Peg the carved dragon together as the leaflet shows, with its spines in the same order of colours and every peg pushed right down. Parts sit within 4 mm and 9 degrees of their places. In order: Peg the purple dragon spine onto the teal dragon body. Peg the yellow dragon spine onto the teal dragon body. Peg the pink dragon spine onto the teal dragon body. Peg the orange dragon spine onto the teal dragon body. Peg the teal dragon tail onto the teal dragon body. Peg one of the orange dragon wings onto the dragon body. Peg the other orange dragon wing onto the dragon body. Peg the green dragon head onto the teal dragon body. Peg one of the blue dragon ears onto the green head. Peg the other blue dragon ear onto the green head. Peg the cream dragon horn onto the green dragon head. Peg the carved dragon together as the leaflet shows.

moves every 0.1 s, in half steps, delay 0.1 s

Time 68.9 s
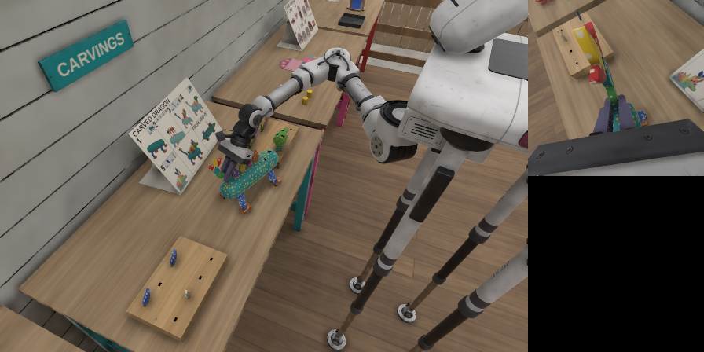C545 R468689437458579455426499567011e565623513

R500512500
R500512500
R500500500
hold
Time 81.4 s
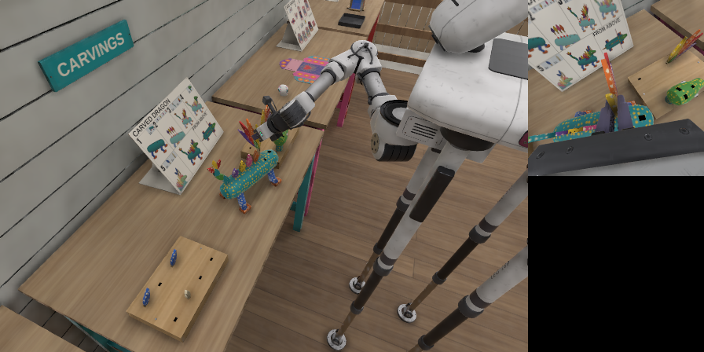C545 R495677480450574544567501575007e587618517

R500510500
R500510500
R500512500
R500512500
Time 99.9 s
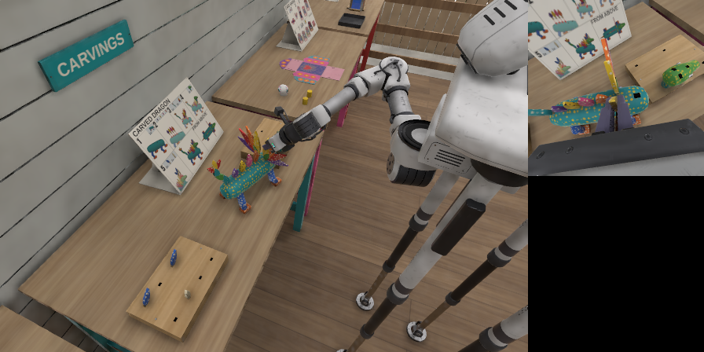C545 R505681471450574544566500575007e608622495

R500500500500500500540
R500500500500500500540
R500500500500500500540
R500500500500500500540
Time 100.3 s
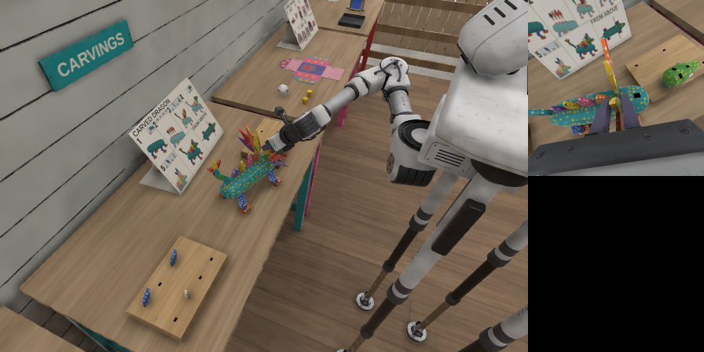C545 R505681471449574544566501575034e608622495

R500500500500500500537
hold
hold
hold
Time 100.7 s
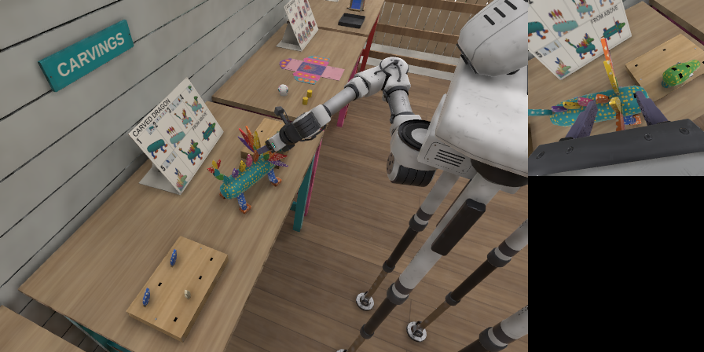C545 R505681471449574544566501575078e608622495

R498498502500498500500
R493488511500492500500
R489476522500486500500
R488470528498476500500
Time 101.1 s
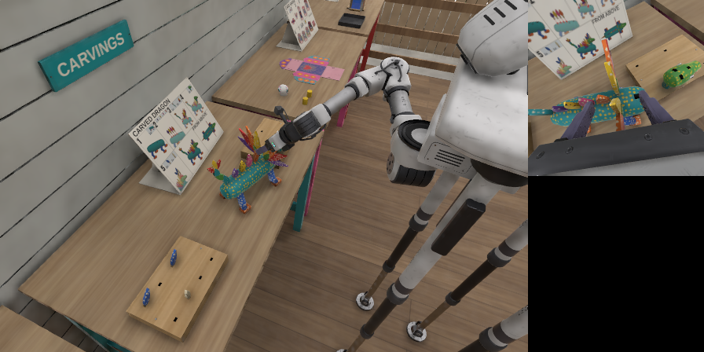C545 R504679473448574542563501577078e611621495

R488470528498466500500
R490472530498462500500
R492474529498460502500
R498478529498460502500
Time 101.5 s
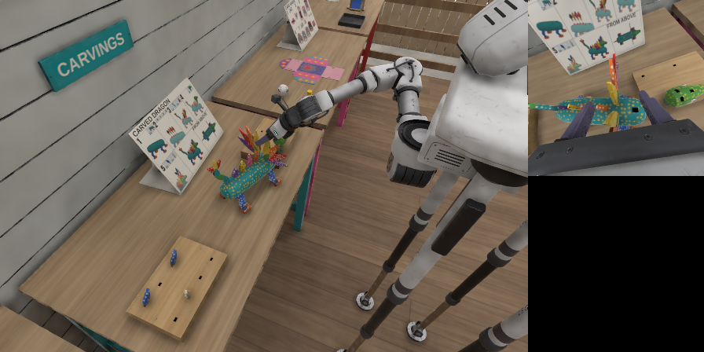C545 R502673479439574528544502590078e623621493

R502482530498460502500
R506490529500462500500
R508500529500462500500
R510510529500460500500
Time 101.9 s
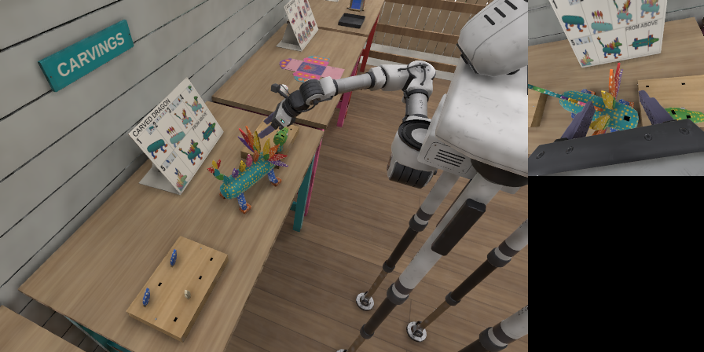C545 R502670485433574510518502598078e631625491

R512516529500460502500
R516524528500460502500
R516528526500460500500
R516532524500460500500
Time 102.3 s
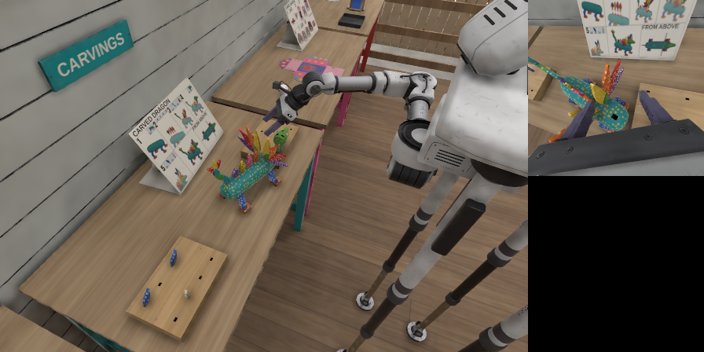C545 R505673491432573491489502599078e635637491

R516534524500462500500
R516538524500462500500
R516538524502460500500
R516540524500460500500
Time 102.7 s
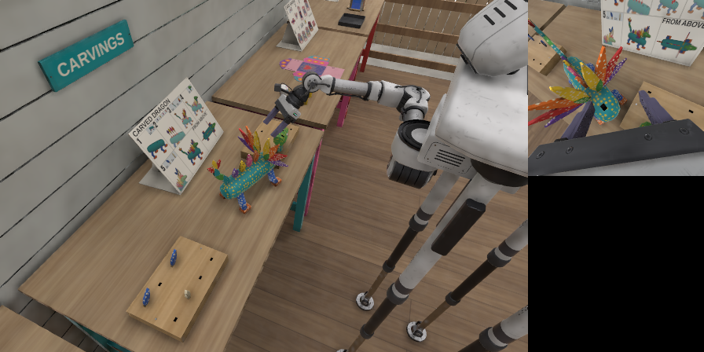C545 R508681496437573473463502593078e632649492

R518540524500460500500
R518542524500462500500
R518542526500462502500
R518542526500462502500
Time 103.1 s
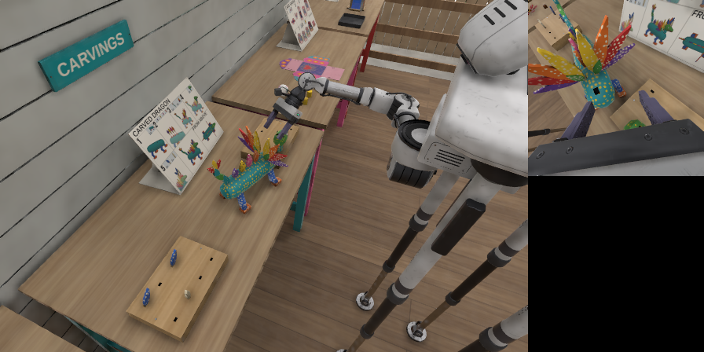C545 R512689501446573457439502579078e626657493

R518540524500462500500
R517536520500466500500
R515532518500468500500
R515530518502472500500
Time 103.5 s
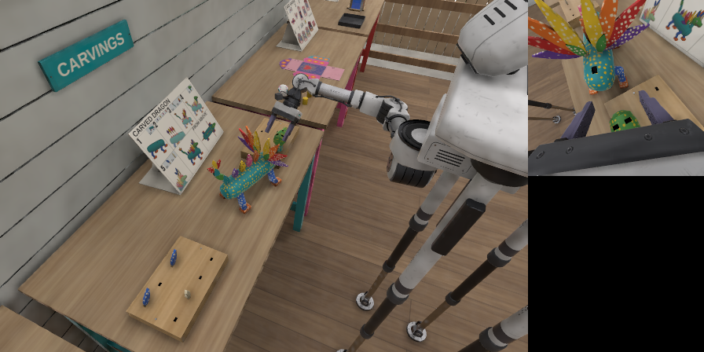C545 R516697506458572444420501561078e617660495

R512526516502474500500
R512526516500478500500
R510524517500480500500
R510524517500486500500
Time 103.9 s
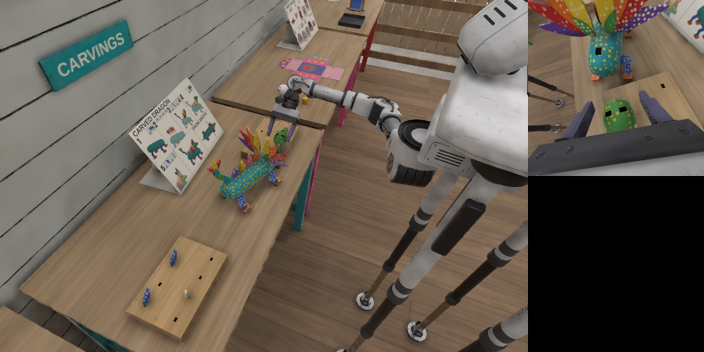C545 R518703509469572438411500545078e611661495

R508522515500490500500
R505518509
R503512504
R500508500
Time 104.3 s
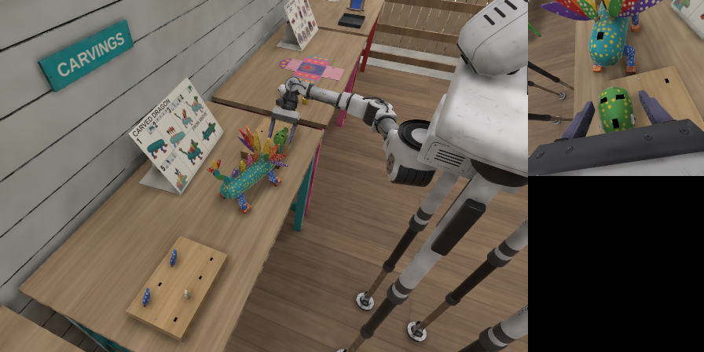C545 R520707512472572436408500540078e608662495

hold
hold
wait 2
R502500500500500500460
R504500499500500500460
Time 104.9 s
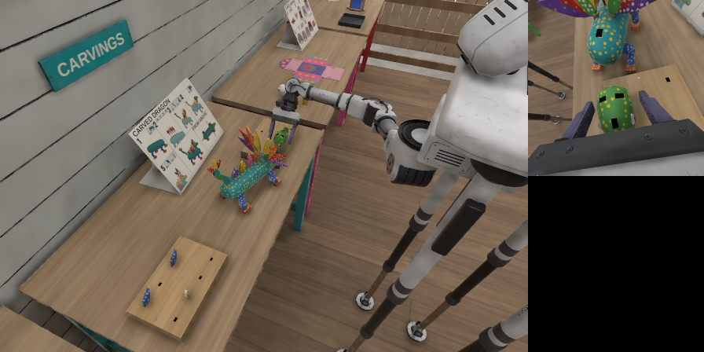C545 R520708512472572436408500540078e608662495

R504500499500500500460
hold
hold
R500500500500500500460
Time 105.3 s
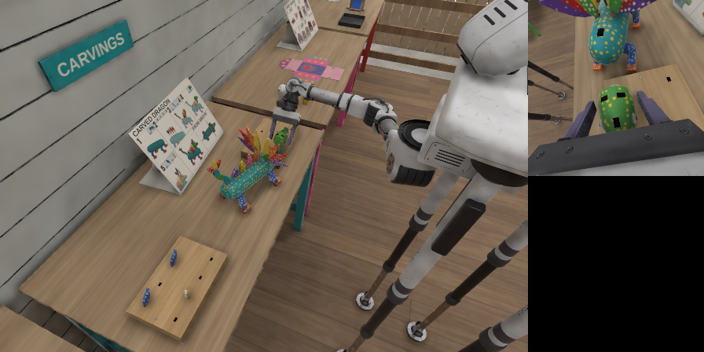C545 R520708512472572436408500540058e609662495

R500500500500500500490
R500500500500500500490
R500500500500500500490
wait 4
R500488500
R500472500
R500456500
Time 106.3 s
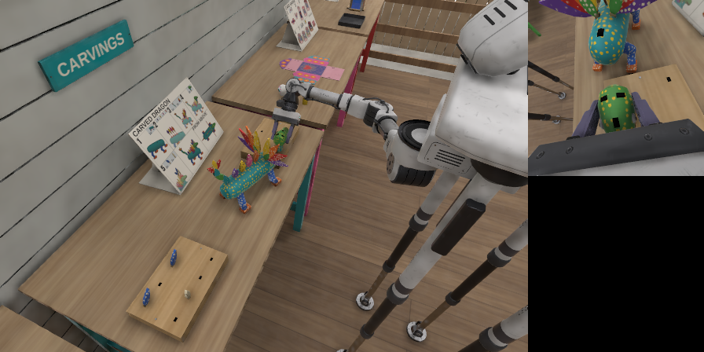C545 R520706512472572436408500540055e609661495

R497446496
R491434477500508500500
R481426454502516498500
R475420435502522498500
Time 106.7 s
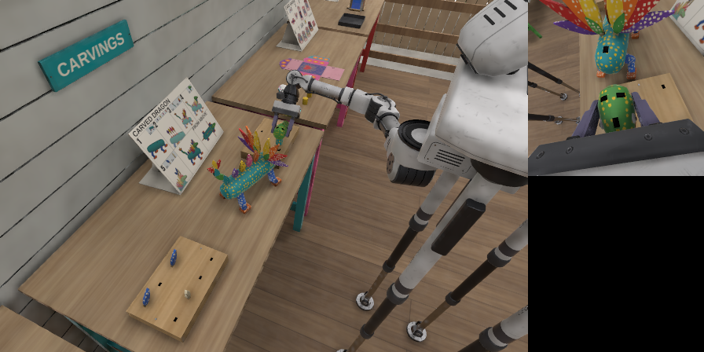C545 R519694509470572438410500543055e613656496

R471420427500524500500
R474428429500526500500e540468496
R474436433500524500500e532464497
R475450439500520500500
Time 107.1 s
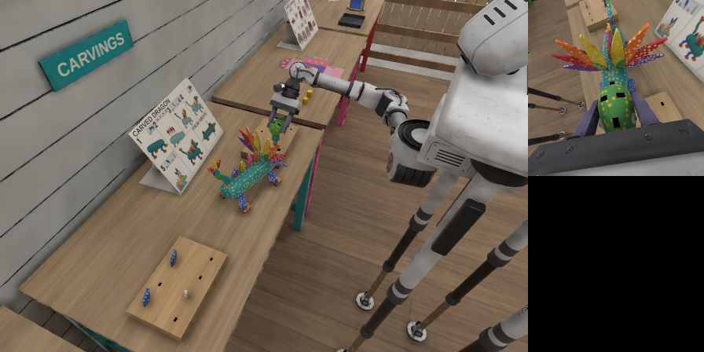C545 R513679494461573444418501558055e620649496

R476466447498516500500
R480482458498510500500
R485498466500506502500
R491508479
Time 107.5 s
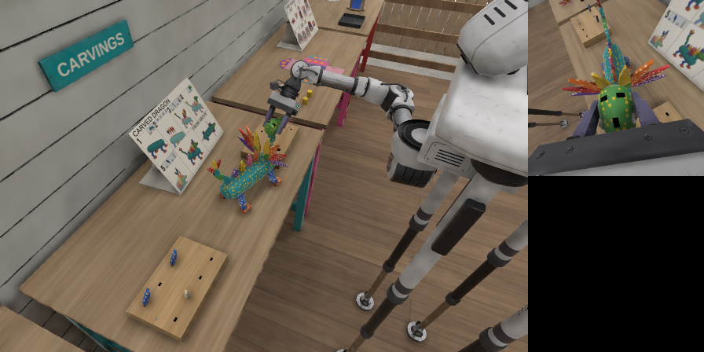C545 R509673484456573448425501566055e621646495

R497510492
R500510500
R500508502
hold
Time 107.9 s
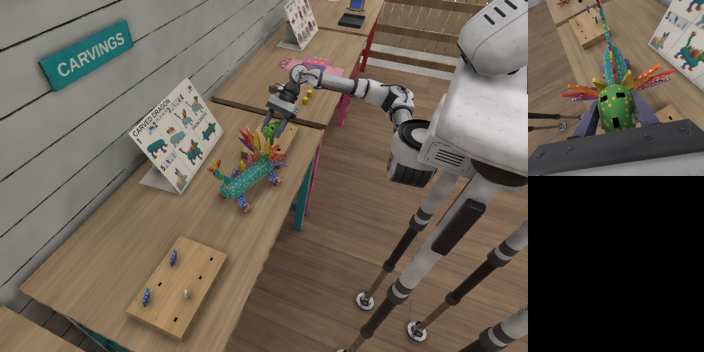C545 R508675482455573449425500566055e621648495

R500502500
hold
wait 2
R502502502
R502504502
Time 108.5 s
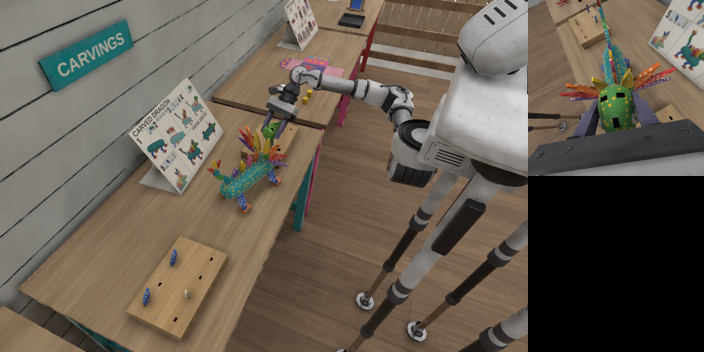C545 R508675482455573449425500566055e621648495

R501506504
R501506504
R500508502
R500510500
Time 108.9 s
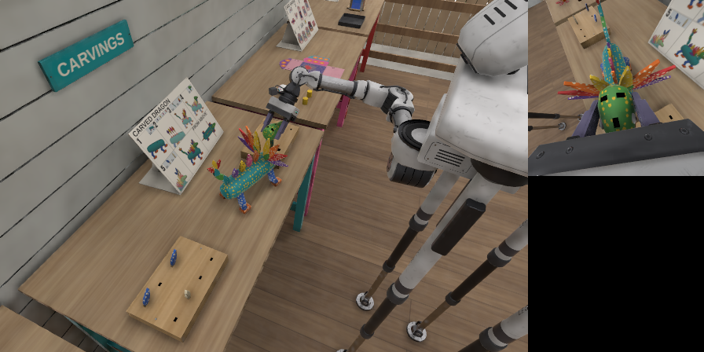C545 R508677483455573449425500566055e622649495

R500510500
R500512500
R500512500
R500512500
